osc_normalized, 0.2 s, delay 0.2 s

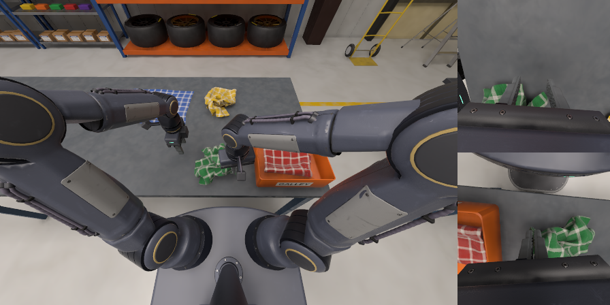R 289 -25 930, 0 0 -100, -17 98 0, 3. L 410 200 911, 0 0 -100, 100 0 0, 46. Base. Head 0 58. Camera 41 0 1451, 53 0 -85, 0 -100 0

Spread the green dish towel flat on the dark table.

[0.000, 0.000, 0.000, 0.000, 0.000, 0.000, 1.00, -0.081, -0.133, -0.115, -0.013, 0.004, 0.065, 0.27, 0.000, 0.000, 0.000, 0.000, 0.000]
